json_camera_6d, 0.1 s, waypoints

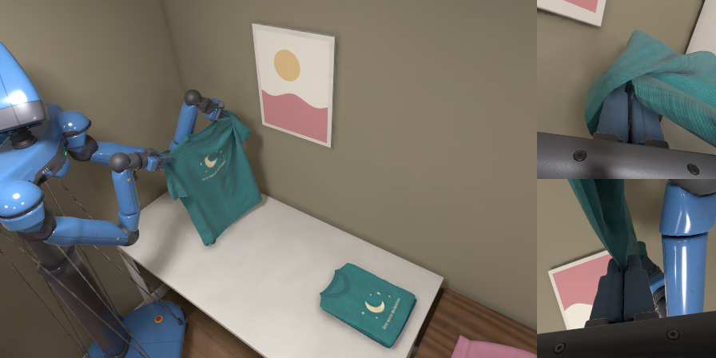R -416 -86 1528, 57 -11 81, -74 -50 45, 6. L -186 -287 1746, 63 27 73, -34 94 -6, 7. Base. Camera 2286, -8 -77 -64
{"right": {"position": [-0.416, -0.086, 1.528], "rotation": [-0.355, 0.859, 0.369, -0.741, -0.499, 0.449], "gripper": 0.006}, "left": {"position": [-0.186, -0.287, 1.746], "rotation": [0.701, 0.215, -0.680, -0.342, 0.938, -0.057], "gripper": 0.007}, "base": [0.000, 0.000, 0.000]}

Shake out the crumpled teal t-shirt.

{"right": {"position": [-0.431, -0.063, 1.516], "rotation": [-0.358, 0.858, 0.369, -0.735, -0.502, 0.455], "gripper": 0.000}, "left": {"position": [-0.201, -0.265, 1.735], "rotation": [0.702, 0.214, -0.679, -0.339, 0.939, -0.055], "gripper": 0.000}, "base": [0.000, 0.000, 0.000]}
